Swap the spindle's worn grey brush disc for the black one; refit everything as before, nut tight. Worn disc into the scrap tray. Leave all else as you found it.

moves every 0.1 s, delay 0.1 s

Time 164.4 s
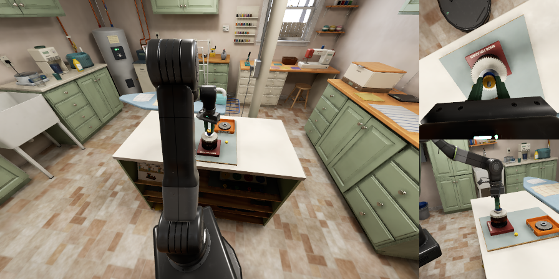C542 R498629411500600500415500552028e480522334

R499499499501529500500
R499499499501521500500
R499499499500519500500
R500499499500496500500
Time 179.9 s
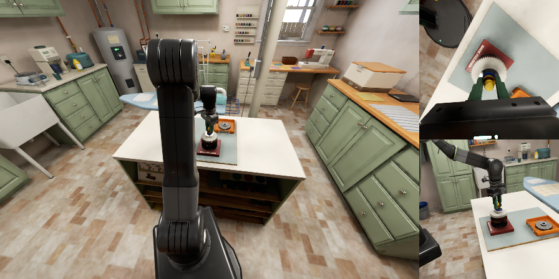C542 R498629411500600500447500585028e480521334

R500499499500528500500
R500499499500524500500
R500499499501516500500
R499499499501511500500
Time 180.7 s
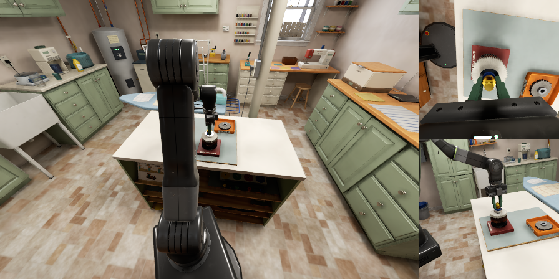C542 R498629411500600500495500600027e480521334

R500499499500522500500
R500499499500527500500
R499499499501527500500
R499499499501527500500
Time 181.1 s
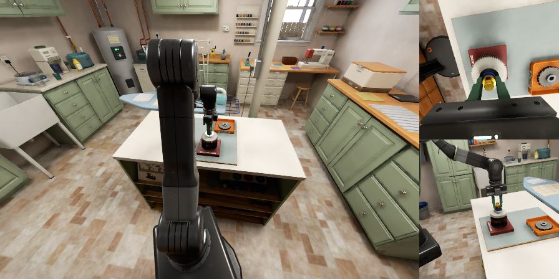C542 R498629411500600500523500597028e480522334

R500499499500527500500
R500499499500527500500
R500500499500528500500
R500500499500524500500
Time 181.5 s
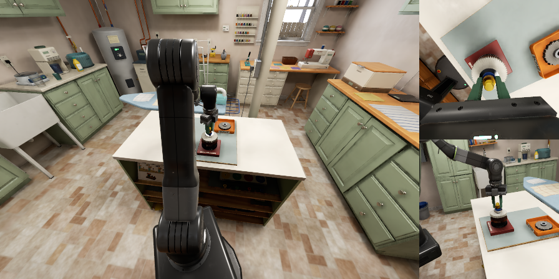C542 R498629411500600500558500581028e480521334

R500500499500517500500
R500499499500511500500
R500499499500509500500
R500499499500509500500
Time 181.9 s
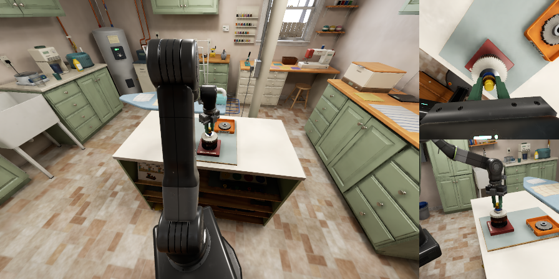C542 R498629411500600500578500563027e480522334

R500499499501510500500
R500499499501514500500
R500499499500521500500
R500500499500520500500
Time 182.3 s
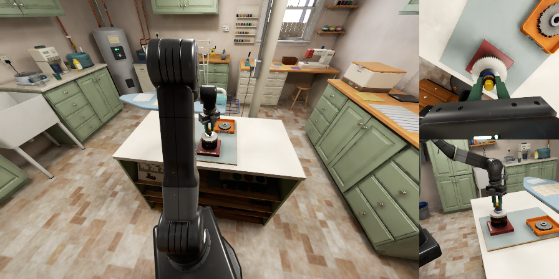C542 R498629411500600500586500551028e480521334

R500500500500511500500
hold
hold
R500499499500501500518
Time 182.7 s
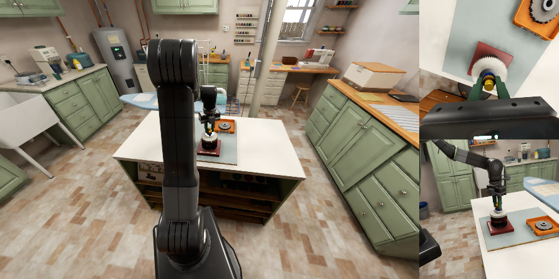C542 R498629411500600500594500535028e480522334

hold
hold
hold
hold
hold
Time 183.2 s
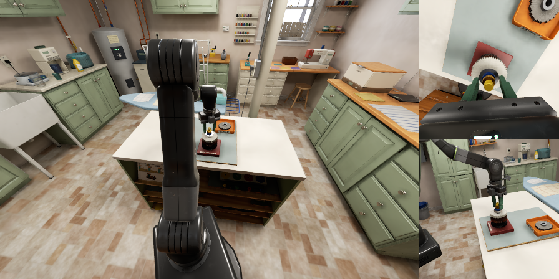C542 R498629411500600500594500534046e480522334

hold
R499494499
R499487499500500499506
R500476498
R500466498500500500510
R500460499
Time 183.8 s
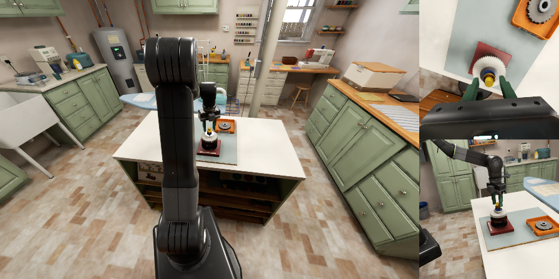C542 R498624411500600500594500534046e480520332

R500460499500500500513
R500466499
R499473498
R499482499
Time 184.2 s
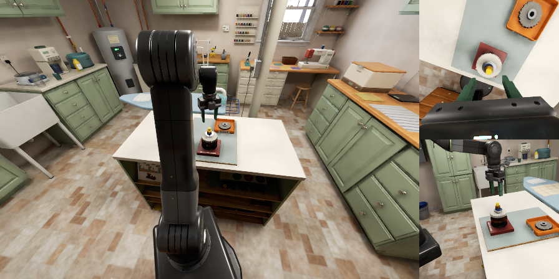C542 R498608411500600500594500534059e480517326

R500489499
R500494499
hold
hold
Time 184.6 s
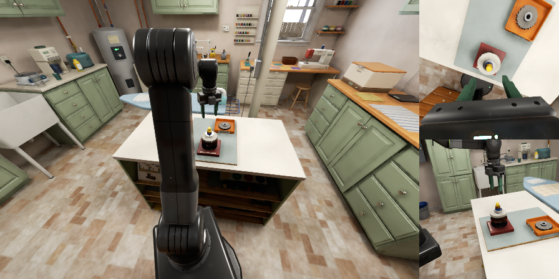C542 R498602411500600500594500534059e480517324

R499499499
hold
hold
hold
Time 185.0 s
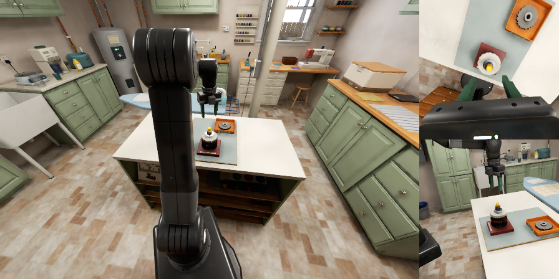C542 R498602411500600500594500534059e480517324

hold
hold
hold
hold
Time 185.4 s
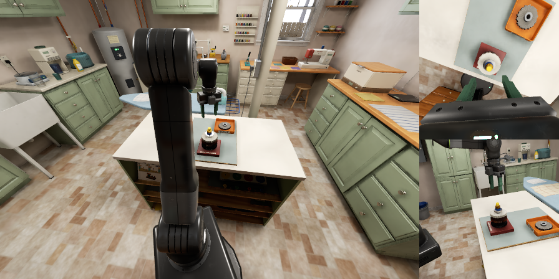C542 R498602411500600500594500534059e480517324

done
